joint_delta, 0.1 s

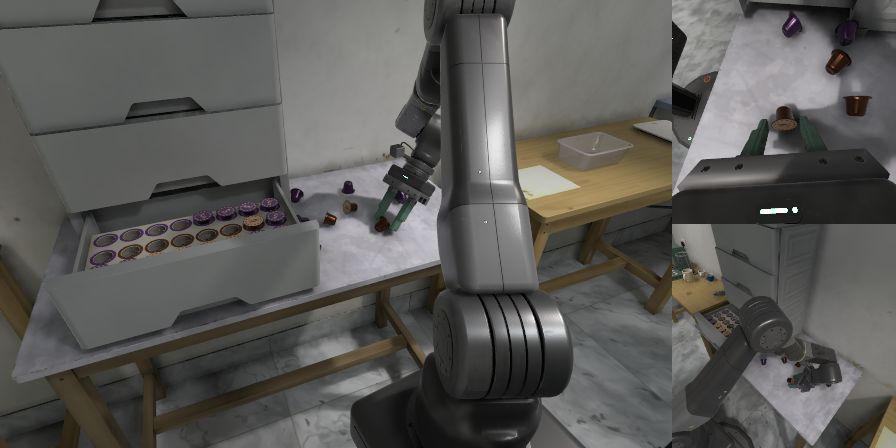R joints 26 52 75 31 79 42, 505 -158 23, -9 61 -79, 99 15 0, 45. Torso joints 324. Base. Camera -117 287 536, 74 -37 -57, -45 -89 -1

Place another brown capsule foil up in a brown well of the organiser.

R500502498500502500490 B500500500
